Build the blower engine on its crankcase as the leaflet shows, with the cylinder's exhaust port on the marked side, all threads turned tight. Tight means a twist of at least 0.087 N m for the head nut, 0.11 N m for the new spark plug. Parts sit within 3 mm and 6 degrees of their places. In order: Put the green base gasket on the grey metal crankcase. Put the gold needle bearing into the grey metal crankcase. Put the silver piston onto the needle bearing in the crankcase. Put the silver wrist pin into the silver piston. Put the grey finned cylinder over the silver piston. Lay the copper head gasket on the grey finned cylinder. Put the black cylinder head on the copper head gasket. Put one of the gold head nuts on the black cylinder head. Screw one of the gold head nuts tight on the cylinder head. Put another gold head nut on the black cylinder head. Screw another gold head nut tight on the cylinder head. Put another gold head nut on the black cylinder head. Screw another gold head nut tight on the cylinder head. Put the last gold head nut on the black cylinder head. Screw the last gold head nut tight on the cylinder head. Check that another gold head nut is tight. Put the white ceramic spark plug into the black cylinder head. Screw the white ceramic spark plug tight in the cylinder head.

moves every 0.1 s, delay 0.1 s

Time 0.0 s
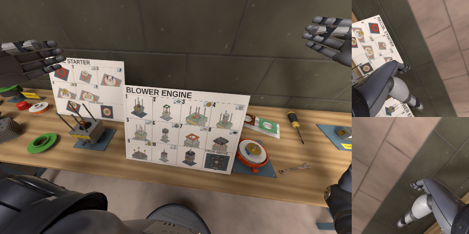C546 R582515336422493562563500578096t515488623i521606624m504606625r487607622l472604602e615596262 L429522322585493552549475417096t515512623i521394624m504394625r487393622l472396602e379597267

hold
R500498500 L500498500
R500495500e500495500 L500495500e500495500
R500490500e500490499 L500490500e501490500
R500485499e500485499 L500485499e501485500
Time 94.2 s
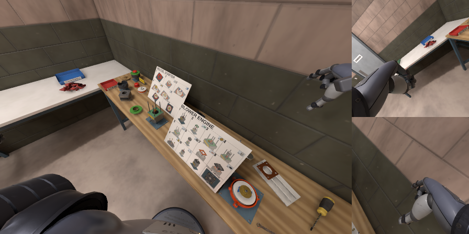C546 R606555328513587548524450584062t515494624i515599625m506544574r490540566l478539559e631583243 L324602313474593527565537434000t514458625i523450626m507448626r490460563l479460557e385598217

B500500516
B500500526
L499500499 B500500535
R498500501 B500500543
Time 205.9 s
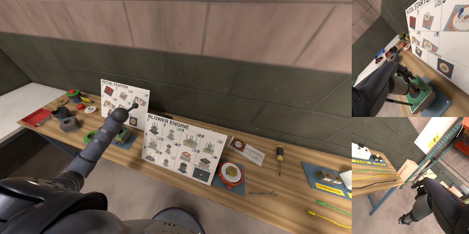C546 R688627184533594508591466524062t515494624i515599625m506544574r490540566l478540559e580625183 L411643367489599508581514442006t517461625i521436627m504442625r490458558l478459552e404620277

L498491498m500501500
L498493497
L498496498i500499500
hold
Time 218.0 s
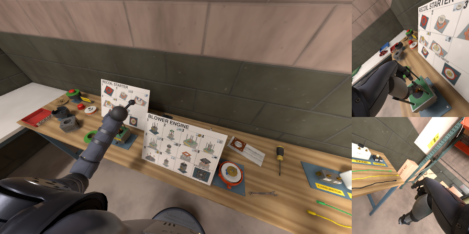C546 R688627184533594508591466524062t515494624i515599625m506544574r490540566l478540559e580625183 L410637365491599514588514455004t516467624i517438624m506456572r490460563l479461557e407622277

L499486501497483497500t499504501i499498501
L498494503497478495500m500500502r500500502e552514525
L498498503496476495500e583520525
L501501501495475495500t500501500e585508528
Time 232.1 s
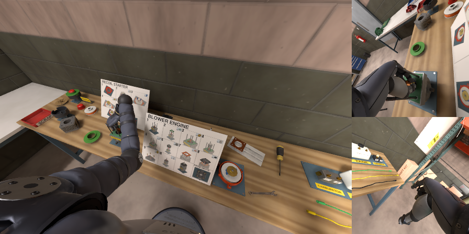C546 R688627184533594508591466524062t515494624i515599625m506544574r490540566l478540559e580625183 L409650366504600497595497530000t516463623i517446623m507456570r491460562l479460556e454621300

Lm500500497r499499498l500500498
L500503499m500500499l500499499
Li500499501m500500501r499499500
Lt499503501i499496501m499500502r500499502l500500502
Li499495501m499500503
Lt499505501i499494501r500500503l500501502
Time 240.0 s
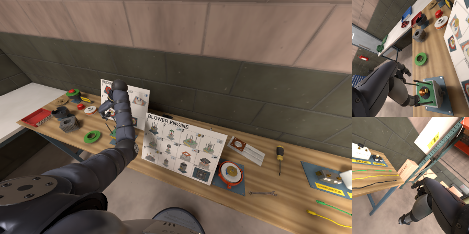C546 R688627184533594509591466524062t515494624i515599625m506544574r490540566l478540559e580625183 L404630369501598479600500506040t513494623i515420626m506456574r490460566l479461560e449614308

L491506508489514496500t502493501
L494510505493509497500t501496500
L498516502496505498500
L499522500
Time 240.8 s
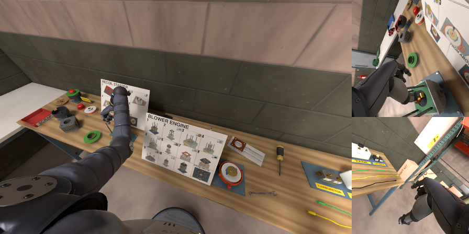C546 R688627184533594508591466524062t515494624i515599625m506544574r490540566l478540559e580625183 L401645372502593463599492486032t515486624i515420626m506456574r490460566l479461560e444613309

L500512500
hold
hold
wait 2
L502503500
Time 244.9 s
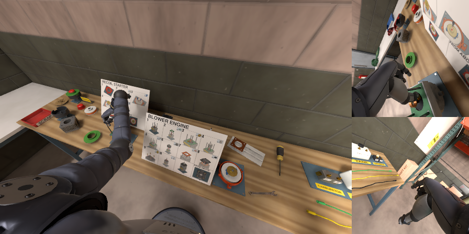C546 R688627184533594508591466524062t515494624i515599625m506544574r490540566l478540559e580625183 L400648372502593463599493486032t514486624i515420626m506456574r490460566l479461560e444614308

L501481500t501500500
L501484500
L500491501
hold
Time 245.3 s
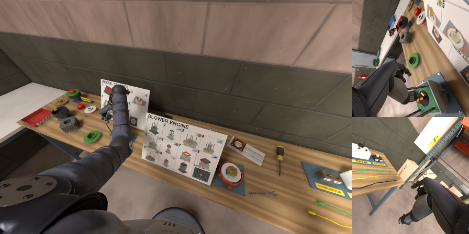C546 R688627184533594508591466524062t515494624i515599625m506544574r490540566l478540559e580625183 L400640372502593464599493486032t515486624i515420626m506456574r490460566l479461560e444612310

hold
hold
hold
L500489499t500492500i500508500
L501479499t500488500i500512500
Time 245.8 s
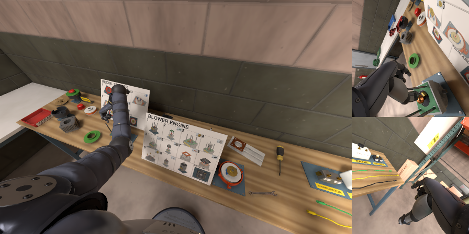C546 R688627184533594508591466524062t515494624i515599625m506544574r490540566l478540559e580625183 L400640372502593463599492486032t515485624i515421626m506456574r490460566l479461560e444612310

L501476499502498501500t500488500i500512500
L503479498504495501500t500491500i500506500
L506487495508489502500t501501500
L508496492511483504500t501499499i500504499m500500499r500500499l500500499
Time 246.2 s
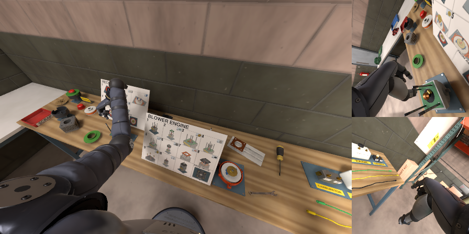C546 R688627184533594508591466524062t515494624i515599625m506544574r490540566l478540559e580625183 L401630371502595468599494491014t514474625i515432626m506456574r490460566l479461560e444611311

L510501490513480505500t501492498i501511497m500500497r500500497l500500497
L511501490514479505500t501488498i502513497l501500497
L511502490513481504500t500500501i500498501m500500501r500500501l500500501
L509504492511484504500t499501501i499498501m500500502l500500502
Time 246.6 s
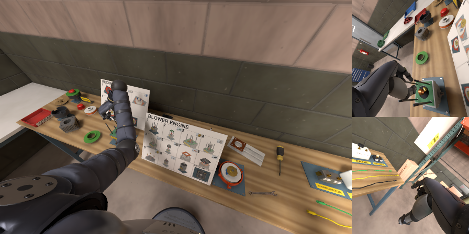C546 R688627184533594508591466524062t515494624i515599625m506544574r490540566l478540559e580625183 L406630368502599489598500521001t516466623i517443623m506456572r490460563l479461557e450614308

L506511495507489503500t499504501i498493502r500500502
L503517498503495501500m500500501
L500523499501498500500
L500527499
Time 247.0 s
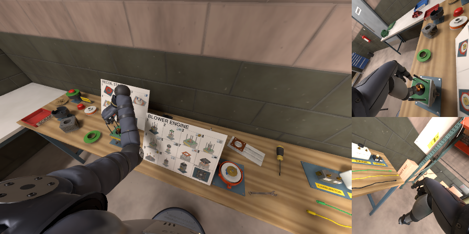C546 R688627184533594508591466524062t515494624i515599625m506544574r490540566l478540559e580625183 L408636366499600499594501534009t515470624i515436625m506456574r490460566l478461559e455617304

L500525500
L500520500
L500512499
hold
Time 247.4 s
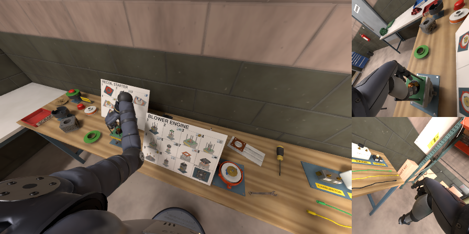C546 R688627184533594508591466524062t515494624i515599625m506544574r490540566l478540559e580625183 L408646366500600498594501535009t515470624i515436625m506456574r490460566l478461559e456620301

Lt500501501
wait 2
L500504500
L499509500t499500500
L499509499
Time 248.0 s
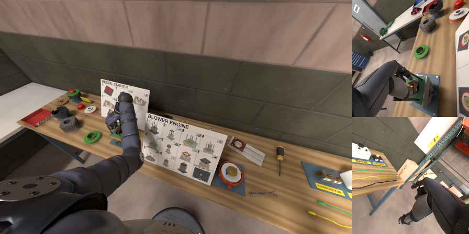C546 R688627184533594508591466524062t515494624i515599625m506544574r490540566l478540559e580625183 L408647366500600498594501534010t515471625i515436625m506456574r490460566l478461559e456620301

L500506499t500499500
L500506500
L499506500t500500499
hold
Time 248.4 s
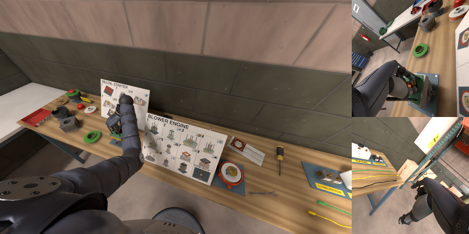C546 R688627184533594508591466524062t515494624i515599625m506544574r490540566l478540559e580625182 L408650366500600498594501534009t515471625i515436625m506456574r490460566l478461559e456621300

hold
hold
L500501499
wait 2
L501501499t500499500i500502499e497502498
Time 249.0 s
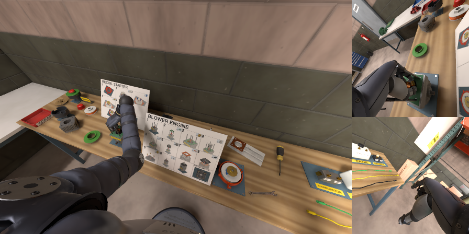C546 R688627184533594508591466524062t515494624i515599625m506544574r490540566l478540559e580625183 L408651366499600498594501534009t515471624i515436625m506456574r490460566l478461559e456621300

L502501500t501495499i501507498m500500499r500499499l500500499
Lt501491498i502510497m500500497r500500497l501500497
Lt501490498i502509498
Lm500500497r500500497l501499497
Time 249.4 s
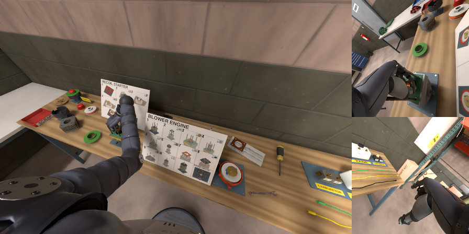C546 R688627184533594508591466524062t515494624i515599625m506544574r490540566l478540559e580625183 L408651366500600498594501535002t516466623i516442624m506456572r490460564l479461558e455621300

L500501499i501506498m500500497r500500497l501499497
L500502499m500500497
Lt499497499i500504499m500500497r500500497l500500498
Lt499498499i499502500m500500497l500500498
L500502500t499499500i499500501m500500497r500499498l500499499
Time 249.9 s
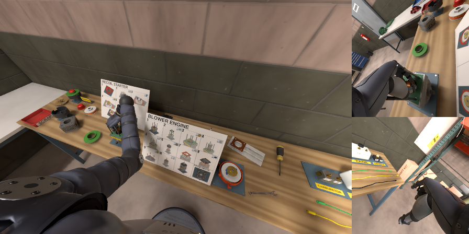C546 R688627184533594508591466524062t515494624i515599625m506544574r490540566l478540559e580625183 L408651366500600499594501535002t516466624i517442624m506456568r490460560l479460554e455621300

Lt499500500m500500499r499498500l500499500
Lt499501500i500500499m500500502r500499502l500500502
Lt499502501i500500499m500500503r500500503l500501503
Lm500500504r500500503
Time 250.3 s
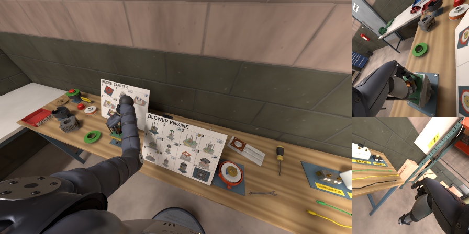C546 R688627184533594509591466524062t515494624i515599625m506544574r490540566l478540559e580625183 L408651366500600499594501535003t516466624i516441625m507456567r490459560l478460554e455621300

Lt499502501i500499501l500501502
L500501500t499502500i500501500m500500502r500500502
L500500500t499501500i500501500
Lm500500501l501500501
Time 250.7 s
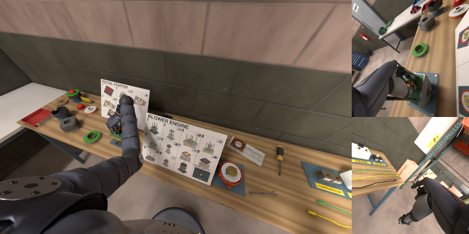C546 R688627184533594509591466524062t515494624i515599625m506544574r490540566l478540559e580625183 L408651366500600499594501535004t516467624i516440625m507456571r490459563l478461557e455621300

L499500499
Lm500500501r500500501
Ll500500501
L500501500m500500501
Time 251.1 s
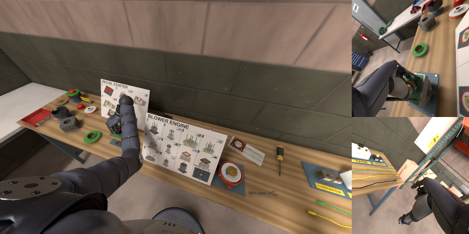C546 R688627184533594508591466524062t515494624i515599625m506544574r490540566l478540559e580625183 L408651366500600498594501535004t516467624i516440625m507456572r490459564l479461558e455621300

L500502500
hold
L500503499t500501500m500500501
hold
Lr500500501
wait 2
L500502500t500497499i501504499
Lt500492498i501508498m500500498r500500497l500499498
L500501499t500491498i501509498m500500497l501500497
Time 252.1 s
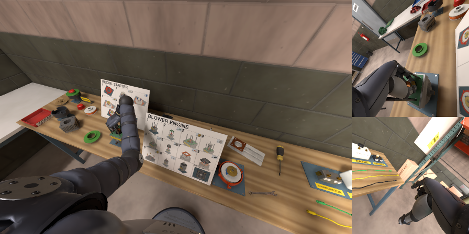C546 R688627184533594509591466524062t515494624i515599625m506544574r490540566l478540559e580625183 L408651366500600498594501535004t516467624i516441625m507457573r490459565l479461558e455621300

Li501507498l501499497
Li501507498m500500497r500500497l501499498
Lm500500497l500499498
Lm500500497r499500497l500500498
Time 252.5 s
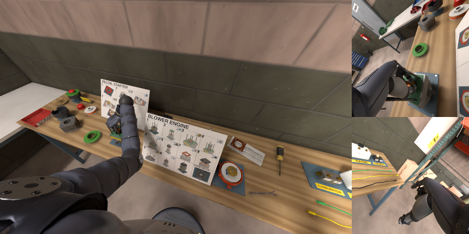C546 R688627184533594508591466524062t515494624i515599625m506544574r490540566l478540559e580625183 L408651366500600499594501535001t516466624i516442625m507457570r490459562l479460555e455621300

L500501500m500500497r499500497l500500498
L500500500
Lm500500497r500499498l500499498
L499499500
